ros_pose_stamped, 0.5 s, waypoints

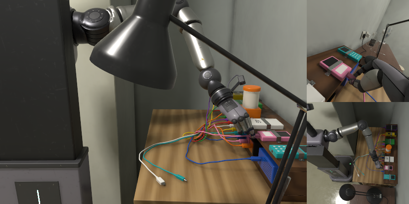R -143 -619 105, -5 -51 -86, -100 -1 7, 1, tips 15 30 104, 13 49 105, 6 38 52, -8 37 46. Base. Camera -808 -349 392, 96 1 -28, 0 -100 -1
pose: {position: {x: -0.1432, y: -0.6185, z: 0.1051}, orientation: {x: 0.691, y: -0.673, z: 0.164, w: 0.207}}
gripper: {position: 0.0015}
thumb: {thumb_x: 0.0152, thumb_y: 0.0296, thumb_z: 0.1039}
index: {index_x: 0.0132, index_y: 0.0493, index_z: 0.1053}
middle: {middle_x: 0.0059, middle_y: 0.0381, middle_z: 0.0518}
ring: {ring_x: -0.0083, ring_y: 0.0365, ring_z: 0.0460}
base: {forward: 0.0000, left: 0.0000, turn_left: 0.000}

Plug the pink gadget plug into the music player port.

pose: {position: {x: -0.1424, y: -0.6184, z: 0.1070}, orientation: {x: 0.690, y: -0.674, z: 0.164, w: 0.206}}
gripper: {position: 0.0063}
thumb: {thumb_x: 0.0150, thumb_y: 0.0256, thumb_z: 0.1042}
index: {index_x: 0.0122, index_y: 0.0536, index_z: 0.1058}
middle: {middle_x: 0.0058, middle_y: 0.0381, middle_z: 0.0525}
ring: {ring_x: -0.0091, ring_y: 0.0363, ring_z: 0.0463}
base: {forward: 0.0000, left: 0.0002, turn_left: 0.000}
